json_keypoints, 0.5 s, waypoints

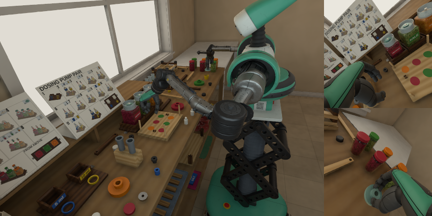R 424 -754 80, -1 -1 -100, 29 -96 1, 23, tips 15 27 124, 24 64 125, 6 65 125, -10 40 60, -21 40 54. L 456 319 207, -1 -1 -100, -100 0 1, 31, tips 15 -24 124, 24 -70 125, 6 -70 125, -10 -40 66, -21 -39 59. Base. Camera 26 1020 670, 41 -77 -48, -90 -41 -10
{"right": {"points": [424.3, -752.5, 200.3, 417.5, -733.5, 80.1, 429.8, -774.2, 80.5], "thumb": [15.3, 26.9, 124.5], "index": [24.2, 63.9, 125.3], "middle": [6.4, 65.0, 125.5], "ring": [-9.7, 40.4, 60.1], "little": [-21.0, 39.7, 54.5]}, "left": {"points": [457.0, 319.7, 327.4, 430.3, 318.8, 207.7, 481.5, 318.7, 207.2], "thumb": [14.8, -23.7, 124.4], "index": [23.7, -69.9, 125.2], "middle": [6.5, -70.1, 125.0], "ring": [-9.7, -40.0, 65.9], "little": [-21.2, -38.7, 59.2]}, "base": [0.0, 0.0, 0.000]}

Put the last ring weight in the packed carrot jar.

{"right": {"points": [443.8, -698.8, 302.8, 437.3, -687.2, 182.7, 448.7, -712.6, 182.9], "thumb": [16.3, 39.2, 121.6], "index": [23.3, 58.1, 124.4], "middle": [6.2, 59.5, 123.6], "ring": [-9.7, 41.3, 56.5], "little": [-21.1, 40.6, 52.0]}, "left": {"points": [456.9, 320.0, 327.3, 430.1, 319.0, 207.6, 481.6, 318.9, 207.1], "thumb": [14.4, -23.6, 124.4], "index": [23.7, -69.2, 125.2], "middle": [6.5, -69.8, 125.2], "ring": [-9.7, -40.3, 65.8], "little": [-20.9, -38.6, 58.9]}, "base": [0.0, -0.2, 0.000]}
